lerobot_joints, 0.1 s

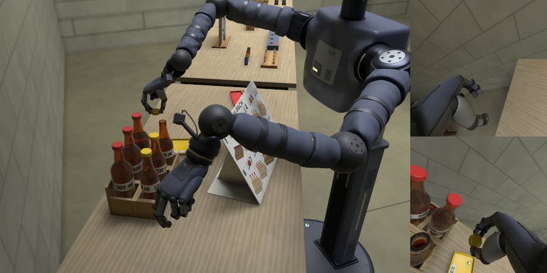R joints 105 41 -122 94 60 -65 95, 631 -275 225, 0 -1 -100, 86 -51 0, 25, tips 15 26 124, 24 65 125, 6 66 125, -10 43 56, -22 42 51. L joints 70 34 -43 63 36 -82 35, 726 362 313, 0 0 -100, -93 -37 0, 44, tips 15 -17 125, 24 -76 126, 7 -77 125, -10 -40 66, -21 -39 59. Torso joints 801. Base. Camera 862 958 903, -27 -79 -54, -94 34 -2
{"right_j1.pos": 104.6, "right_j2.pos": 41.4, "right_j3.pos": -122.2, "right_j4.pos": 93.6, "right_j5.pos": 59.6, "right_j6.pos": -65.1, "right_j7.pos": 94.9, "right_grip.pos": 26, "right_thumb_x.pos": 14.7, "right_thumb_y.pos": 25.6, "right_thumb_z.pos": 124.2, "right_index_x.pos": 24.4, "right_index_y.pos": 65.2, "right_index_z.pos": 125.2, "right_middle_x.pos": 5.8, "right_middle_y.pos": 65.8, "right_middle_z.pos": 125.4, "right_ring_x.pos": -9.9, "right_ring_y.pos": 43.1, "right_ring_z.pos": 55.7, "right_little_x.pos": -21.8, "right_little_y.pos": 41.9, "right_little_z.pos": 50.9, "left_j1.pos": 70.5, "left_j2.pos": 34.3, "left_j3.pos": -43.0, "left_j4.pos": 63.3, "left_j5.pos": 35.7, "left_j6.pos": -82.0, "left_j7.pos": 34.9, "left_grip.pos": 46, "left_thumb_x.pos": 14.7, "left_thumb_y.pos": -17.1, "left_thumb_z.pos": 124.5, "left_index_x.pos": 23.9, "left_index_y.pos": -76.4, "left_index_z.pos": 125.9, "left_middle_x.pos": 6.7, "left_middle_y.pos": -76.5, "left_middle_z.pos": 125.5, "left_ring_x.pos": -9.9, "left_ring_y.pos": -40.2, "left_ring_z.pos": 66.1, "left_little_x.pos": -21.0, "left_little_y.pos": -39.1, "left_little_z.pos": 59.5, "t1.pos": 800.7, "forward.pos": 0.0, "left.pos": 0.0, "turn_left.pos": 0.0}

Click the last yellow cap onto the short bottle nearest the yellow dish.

{"right_j1.pos": 108.2, "right_j2.pos": 39.8, "right_j3.pos": -120.7, "right_j4.pos": 96.2, "right_j5.pos": 62.6, "right_j6.pos": -62.6, "right_j7.pos": 86.6, "right_grip.pos": 11, "right_thumb_x.pos": 16.7, "right_thumb_y.pos": 48.1, "right_thumb_z.pos": 117.3, "right_index_x.pos": 22.7, "right_index_y.pos": 54.9, "right_index_z.pos": 122.1, "right_middle_x.pos": 5.5, "right_middle_y.pos": 53.3, "right_middle_z.pos": 120.6, "right_ring_x.pos": -10.4, "right_ring_y.pos": 42.7, "right_ring_z.pos": 55.7, "right_little_x.pos": -21.3, "right_little_y.pos": 41.7, "right_little_z.pos": 51.1, "left_j1.pos": 70.5, "left_j2.pos": 34.3, "left_j3.pos": -43.0, "left_j4.pos": 63.3, "left_j5.pos": 35.7, "left_j6.pos": -82.0, "left_j7.pos": 34.9, "left_grip.pos": 46, "left_thumb_x.pos": 14.6, "left_thumb_y.pos": -16.5, "left_thumb_z.pos": 124.5, "left_index_x.pos": 23.9, "left_index_y.pos": -76.6, "left_index_z.pos": 125.9, "left_middle_x.pos": 6.6, "left_middle_y.pos": -76.6, "left_middle_z.pos": 125.4, "left_ring_x.pos": -9.9, "left_ring_y.pos": -39.7, "left_ring_z.pos": 65.6, "left_little_x.pos": -21.2, "left_little_y.pos": -39.2, "left_little_z.pos": 59.6, "t1.pos": 800.9, "forward.pos": 0.1, "left.pos": 0.0, "turn_left.pos": 0.0}
